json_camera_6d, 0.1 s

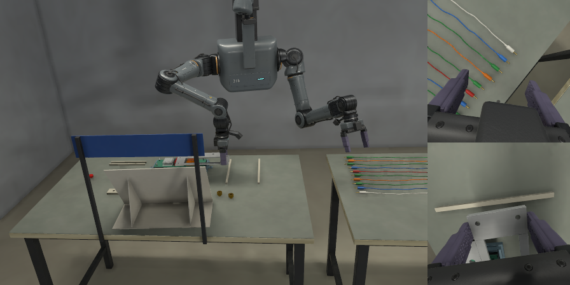R 55 81 1953, 8 89 44, -8 45 -89, 86. L 662 22 1740, 22 97 1, -93 21 -31, 94. Base. Camera 958, -7 -91 -40
{"right": {"position": [0.055, 0.081, 1.953], "rotation": [0.993, -0.037, -0.109, -0.081, 0.449, -0.890], "gripper": 0.086}, "left": {"position": [0.662, 0.022, 1.740], "rotation": [0.306, -0.064, -0.950, -0.926, 0.213, -0.312], "gripper": 0.094}, "base": [0.000, 0.000, 0.000]}

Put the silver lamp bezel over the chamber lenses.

{"right": {"position": [0.001, 0.071, 1.984], "rotation": [0.993, -0.028, -0.113, -0.090, 0.434, -0.896], "gripper": 0.076}, "left": {"position": [0.662, 0.022, 1.740], "rotation": [0.306, -0.065, -0.950, -0.925, 0.215, -0.312], "gripper": 0.094}, "base": [0.000, 0.000, 0.000]}
